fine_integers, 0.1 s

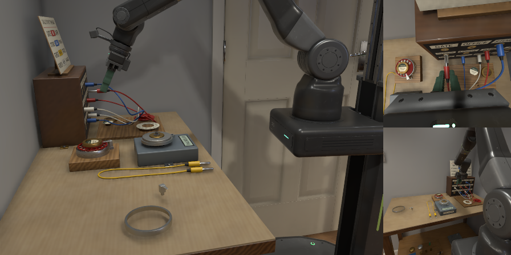R 726 -96 171, 42 7 -90, 16 -99 0, 13. Base. Camera 529 975 363, -7 -95 -30, -100 8 -1
72645,-9558,17059,-30191,-2407,-6754,1260,0,0,0

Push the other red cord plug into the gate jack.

72920,-9458,16972,-30185,-2405,-6786,0,-3,2,0
